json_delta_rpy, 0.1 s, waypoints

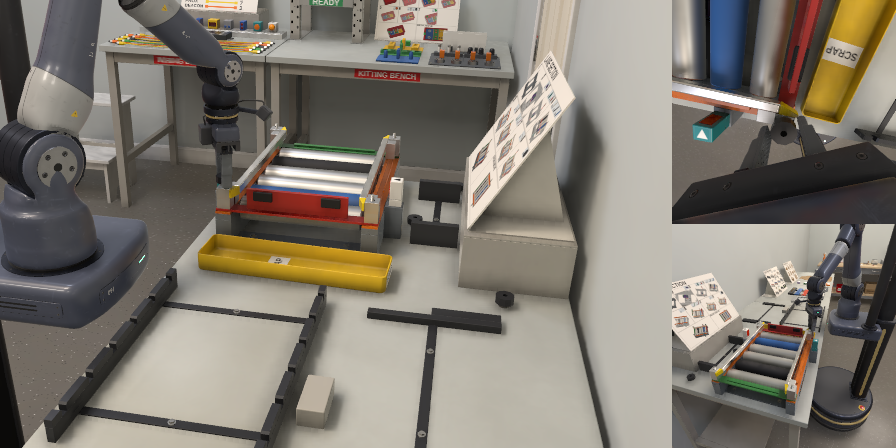R 260 317 143, 0 0 -100, 49 -87 0, 39. Base. Camera 701 -983 666, -14 90 -42, 98 17 3

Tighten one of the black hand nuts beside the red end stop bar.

{"arm": {"position": {"x": -0.3, "y": -0.2, "z": 0.4}, "rotation": {"roll": 0.0, "pitch": 0.0, "yaw": 15.3}}, "base": {"forward": 0.0, "left": 0.4, "turn_left": 0.0}}
